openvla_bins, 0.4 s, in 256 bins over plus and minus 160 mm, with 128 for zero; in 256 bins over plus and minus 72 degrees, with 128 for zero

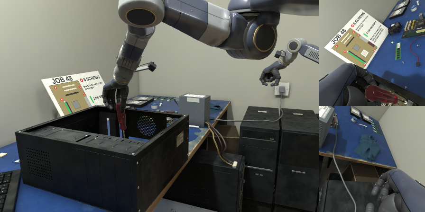R 567 -99 1298, 2 97 23, -54 -19 82, 8, tips 18 31 106, 18 63 108, 7 43 74, -10 40 66, -22 39 60. L -151 7 957, -4 94 33, 52 30 -80, 22, tips 16 -30 124, 23 -69 125, 5 -65 125, -13 -62 121, -28 -65 109. Base. Camera 411, -2 -97 -24

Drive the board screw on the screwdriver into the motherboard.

128 128 128 128 128 128 20 128 128 128 128 128 128 128 128 128 128 128 128 128 128 128 127 128 129 129 150 137 18 128 128 128 128 128 128 128 128 128 128 128 128 128 128 128 128 128 128
